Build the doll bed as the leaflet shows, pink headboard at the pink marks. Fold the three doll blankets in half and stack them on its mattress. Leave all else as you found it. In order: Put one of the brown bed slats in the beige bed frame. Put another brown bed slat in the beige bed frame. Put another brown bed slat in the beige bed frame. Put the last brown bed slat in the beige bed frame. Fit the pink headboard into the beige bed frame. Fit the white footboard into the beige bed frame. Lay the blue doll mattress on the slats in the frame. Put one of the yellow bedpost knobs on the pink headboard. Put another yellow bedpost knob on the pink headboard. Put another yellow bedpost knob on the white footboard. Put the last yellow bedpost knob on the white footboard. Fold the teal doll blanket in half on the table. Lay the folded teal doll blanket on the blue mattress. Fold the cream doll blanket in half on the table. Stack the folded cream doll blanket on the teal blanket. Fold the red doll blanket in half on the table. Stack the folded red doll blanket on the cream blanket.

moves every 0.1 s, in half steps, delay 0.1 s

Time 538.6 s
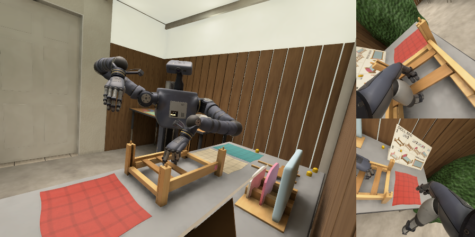C509 R436526429500600500522500403096t515488623i521606624m504606625r487607622l472604602e378478514 L502583423500600500571500570040t515482625i523427626m506427625r490459559l478459553e588543479

Lm500498500l501501503
Lr500501503l501502503
Lr500500502l501501503
Lr500500502
Lr500500502
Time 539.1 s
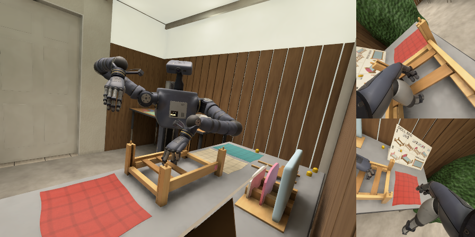C509 R436526429500600500522500403096t515488623i521606624m504606625r487607622l472604602e378478514 L502583423500600500571500570042t515482625i524426626m506425625r490460564l479461558e588543479

Ll500500501
L502498500r500500501
L500488500
L500474500
L500460500
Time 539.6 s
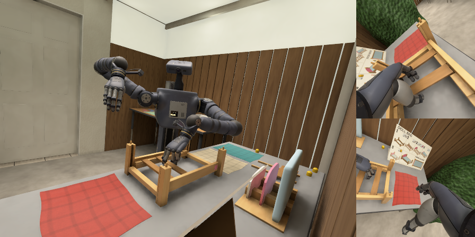C509 R436526429500600500522500403096t515488623i521606624m504606625r487607622l472604602e378478514 L502581423500600500571500570042t515482625i524426626m506425625r490460566l479461559e588542479

L500446500
L500432502
L502420502e501452490
L513414507500496500500
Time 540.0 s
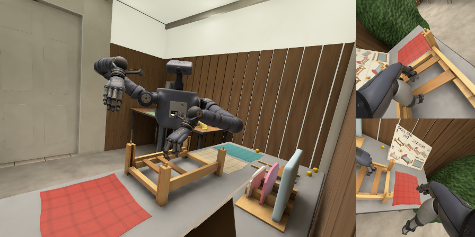C509 R436526429500600500522500403096t515488623i521606624m504606625r487607622l472604602e378478514 L502569423500600500571500570042t515482625i524426626m506425625r490460566l479461559e589534477

L528412513500490500500
L551430522500484500500
L572450532500480500500
L583472537502476500500
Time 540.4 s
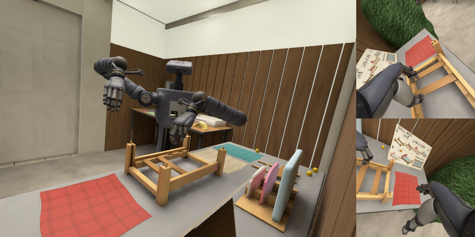C509 R435526429500600500522500403096t515488623i521606624m504606625r487607622l472604602e378478514 L510552427500600499564500577042t515482625i524426626m506425625r490460566l479461559e597527480

L587488540502474500500
L589498540502474500500e572496552
L589500540502474500500e573494558
L591500540502474500500
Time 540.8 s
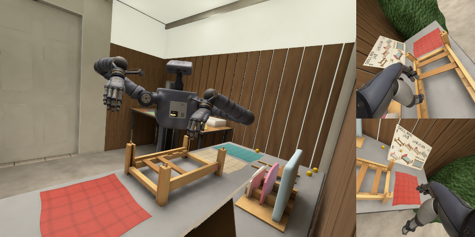C509 R436526429500600500522500403096t515488623i521606624m504606625r487607622l472604602e377478514 L529549435500600500548500587042t515482625i524426626m506425625r490460566l479461559e613526491

L589498542500474500500
L589498540500474498500
L589498540502474498500
L589498540502474500500
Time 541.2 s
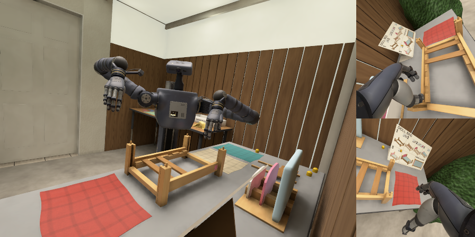C509 R436526429500600500522500403096t515488623i521606624m504606625r487607622l472604602e378478514 L549549444500600499530501595042t515482625i524426626m506425625r490460566l479461559e626526506

L589498540502474500500
L589498540502474500500
L587498540500474500500e539488590
L589500540500474500500
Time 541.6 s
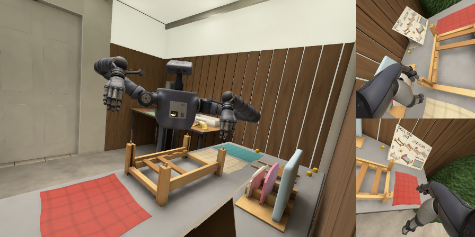C509 R436526429500600500522500403096t515488623i521606624m504606625r487607622l472604602e378478514 L568548453500600500510500599042t515482625i524426626m506425625r490460566l479461559e635524525

L591500538502472500500
L590500534502474500500
L592502530500474500500
L594506526500474498500
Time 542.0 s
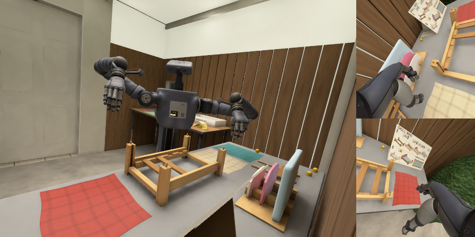C509 R436526429500600500522500403096t515488623i521606624m504606625r487607622l472604602e378478514 L588548461499600500490500600042t515482625i524426626m506425625r490460566l479461559e639523545

L595508521502474498500
L596510515502476500500
L596512509500476500500
L597514503500476500500
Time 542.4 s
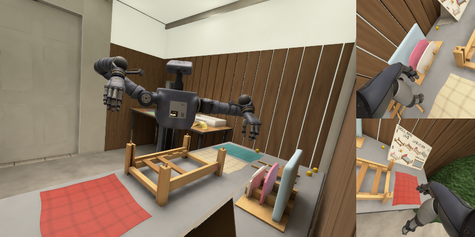C509 R436526429500600500522500403096t515488623i521606624m504606625r487607622l472604602e378478514 L609550465500600500471500596042t515482625i524426626m506425625r490460566l479461559e639520560

L597518499500476500500
L596520495500478498500
L595520489500478498500
L593522483500480500500
